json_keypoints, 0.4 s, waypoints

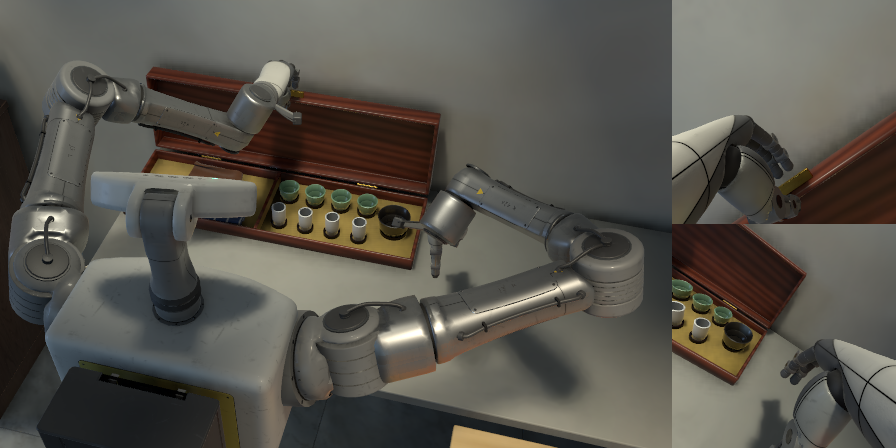R 576 -313 161, 0 0 -100, 100 -8 0, 90, tips 10 -2 134, 26 104 136, 7 104 135, -11 43 71. L 861 85 275, 56 1 -83, -83 -1 -56, 29, tips 15 -28 135, 25 -74 135, 6 -74 136, -12 -74 132. Base. Camera -555 -356 1382, 68 16 -72, 24 -97 2
{"right": {"points": [575.5, -313.9, 281.3, 521.1, -308.9, 161.2, 630.5, -317.8, 161.4], "thumb": [10.0, -1.8, 133.9], "index": [25.9, 104.2, 135.6], "middle": [7.1, 104.2, 135.4], "ring": [-10.8, 43.3, 71.2]}, "left": {"points": [794.6, 84.2, 374.4, 840.9, 84.9, 261.0, 881.8, 85.2, 288.4], "thumb": [14.8, -28.2, 134.6], "index": [24.5, -73.7, 135.4], "middle": [6.3, -73.7, 135.6], "ring": [-11.5, -74.1, 131.6]}, "base": [0.0, 0.0, 0.000]}

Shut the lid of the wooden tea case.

{"right": {"points": [575.6, -313.7, 281.4, 521.0, -308.7, 161.3, 630.8, -317.7, 161.5], "thumb": [9.5, -2.7, 133.9], "index": [25.9, 104.3, 135.6], "middle": [7.1, 104.4, 135.4], "ring": [-10.8, 43.6, 70.6]}, "left": {"points": [801.0, 84.1, 372.2, 845.6, 84.8, 257.6, 889.9, 85.1, 287.3], "thumb": [13.8, -24.2, 134.6], "index": [24.5, -76.7, 135.4], "middle": [6.3, -77.7, 135.6], "ring": [-11.5, -78.1, 131.6]}, "base": [0.0, -0.1, 0.000]}
